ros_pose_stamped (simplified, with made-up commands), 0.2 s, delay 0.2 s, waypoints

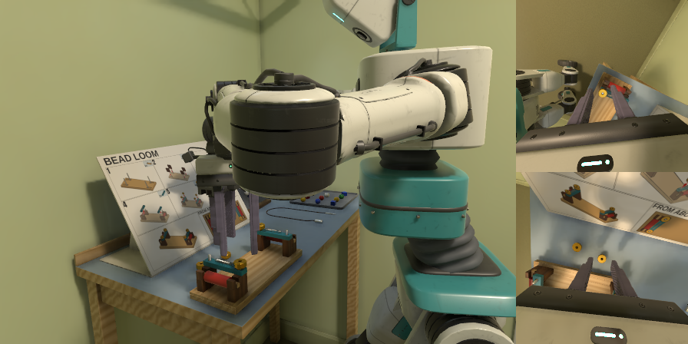R 452 49 58, 0 0 -100, -20 -98 0, 43. L 352 237 117, 0 0 -100, 96 29 0, 43. Base. Camera 165 774 358, 26 -95 -18, -97 -26 -4
right_pose: {position: {x: 0.4523, y: 0.0487, z: 0.0585}, orientation: {x: 0.995, y: -0.100, z: 0.002, w: 0.002}}
right_gripper: {position: 0.0434}
left_pose: {position: {x: 0.3518, y: 0.2369, z: 0.1174}, orientation: {x: 0.594, y: 0.805, z: 0.000, w: 0.001}}
left_gripper: {position: 0.0425}
base: {forward: 0.0000, left: 0.0000, turn_left: 0.000}

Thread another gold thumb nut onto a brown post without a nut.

right_pose: {position: {x: 0.4522, y: 0.0489, z: 0.0596}, orientation: {x: 0.995, y: -0.100, z: 0.002, w: 0.002}}
left_pose: {position: {x: 0.3499, y: 0.2402, z: 0.1202}, orientation: {x: 0.305, y: 0.952, z: -0.003, w: 0.002}}
base: {forward: -0.0001, left: 0.0000, turn_left: 0.000}
